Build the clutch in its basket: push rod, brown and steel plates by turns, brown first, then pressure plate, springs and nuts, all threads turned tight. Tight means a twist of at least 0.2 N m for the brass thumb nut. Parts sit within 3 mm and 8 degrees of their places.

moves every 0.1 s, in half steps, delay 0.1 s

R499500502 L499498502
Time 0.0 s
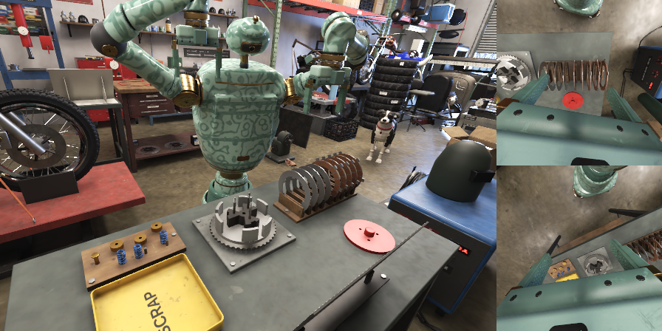C525 R461524446500600500592500539110e397503448 L556543441499600500592501538110e594504501

R499494502 L499492502e506516492
R498478504e496474514 L498478504498500499500e506508492
R498462505498500499500e495454522 L498464504e497478503
R497450507e496444524 L498448505e485446513
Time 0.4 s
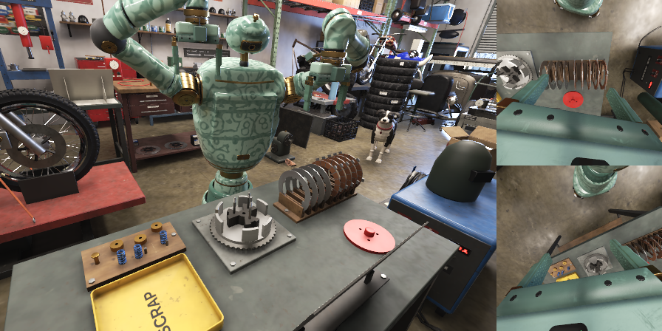C525 R461521446500600500592500539110e397501450 L556539441499600500592501538110e594505500

R498446505e497438527 L498444504e478436516
R501450498e500440526 L500450500e481442513
R501458498e498444523 L503460499e487454510
R501460498e497444523 L503462499e488458508
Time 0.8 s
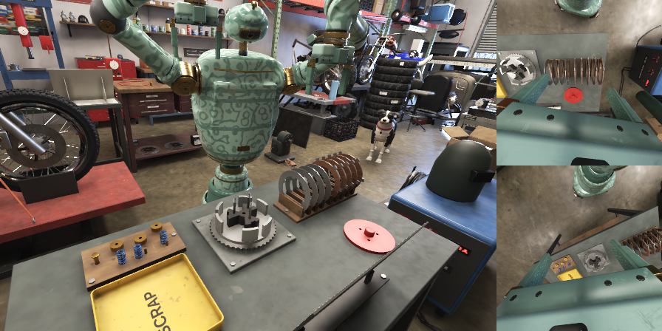C525 R461510447500600499592500539110e396488455 L555528441499600499592501538110e591493503

R501466498500500500500e497450516 L500466500e489462504
R501478498e497460512 L500480500500500500500e493470501
R501494498e498480505 L501496498502500501500
hold
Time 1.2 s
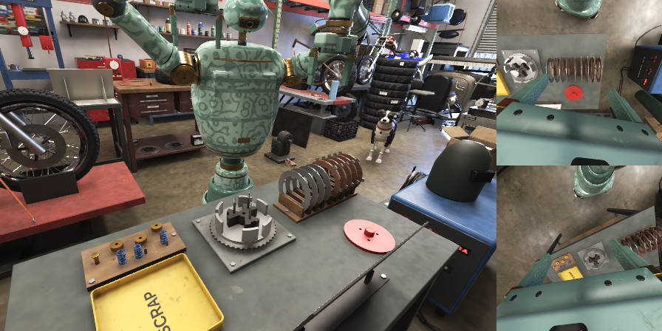C525 R461504447500600499592500539110e395477459 L556522441499600500592501538110e589484504

hold
R500496500500500500500
hold
hold
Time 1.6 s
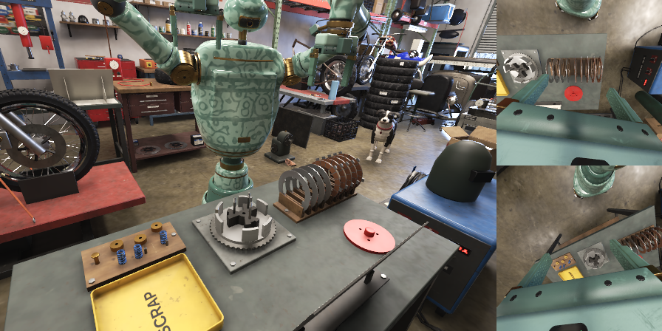C525 R461504446500600500592500539110e395477459 L556523441499600500592501538110e589484504

B503498500
R499500502 B506495501
B510492502
B513489502
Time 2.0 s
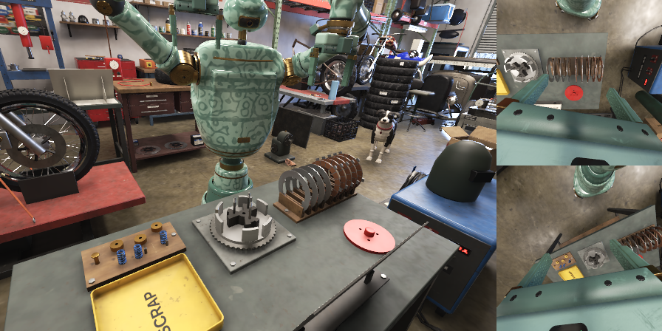C525 R461504444500600499592500539110e395477458 L556523439499600500592501538110e588484503

B516487502
B519485502
B522483502
B523481503
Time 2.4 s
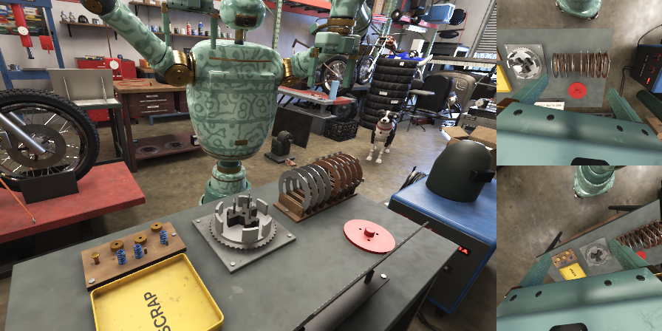C525 R459504435500600499592500540110e393477449 L553523430499600500592501539110e586484495

B524480504
B525480503
B526479503
B526479503
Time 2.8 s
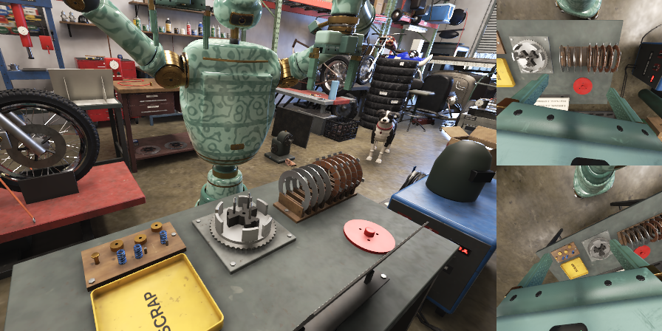C525 R456504421500600499591500540110e390477435 L551523418499600500592501540110e583484483

B525480504
B524481503
B522483503
B520484502
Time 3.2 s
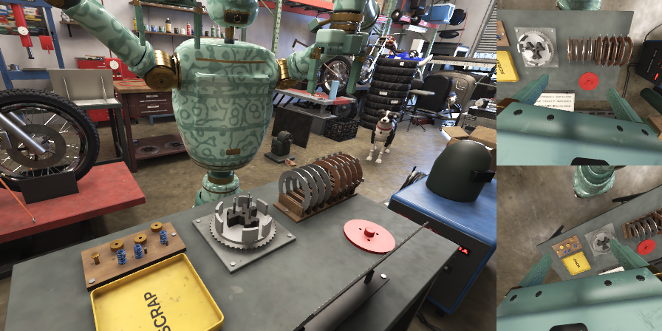C525 R453504407500600500591500541110e387477420 L548523405499600500591501541110e579484470

B517486502
B514489502
B511491502
B507494501
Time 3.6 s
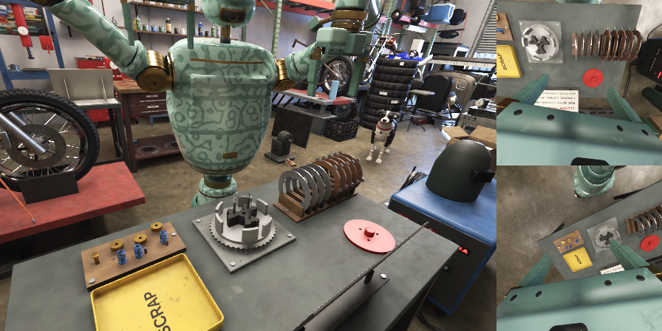C525 R452504398500600500591500542110e385477410 L546523396499600500591501541110e577484462

B503497500
hold
hold
hold
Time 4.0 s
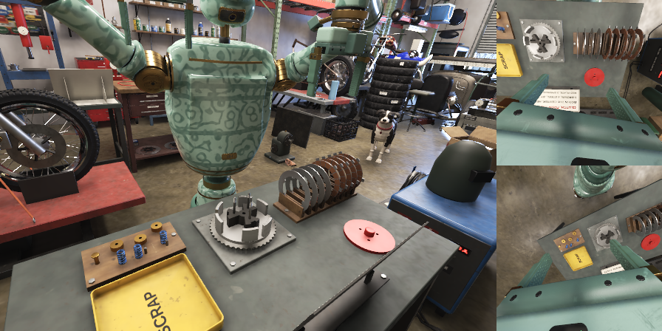C525 R451504397500600500591500542110e385477408 L546523395499600500591501541110e576484459

hold
hold
hold
hold
hold
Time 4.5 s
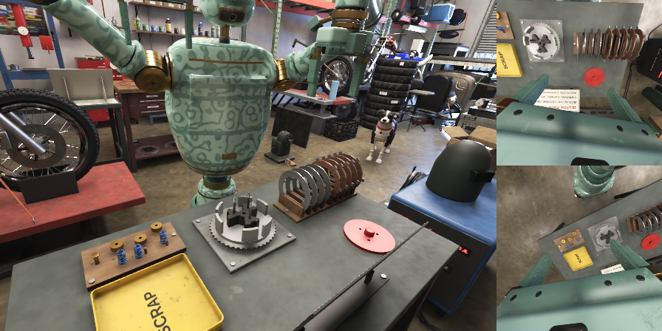C525 R451504397500600500591500542110e385477408 L546523395499600500591501541110e577484459

L498500499
L497500497497498501500
L495502491494496504500
L494502489491494505500
L493504486489494504500e505500504
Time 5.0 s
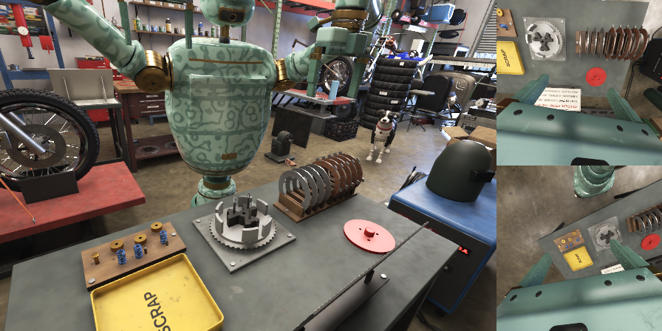C525 R451504397500600500591500542110e385477408 L545523393497600497590504543110e577485459

L490504483487494505500e504496506
L488502477484494506500e507502505
L489502471482492507500e507504503
L487500466478492510500e508504506
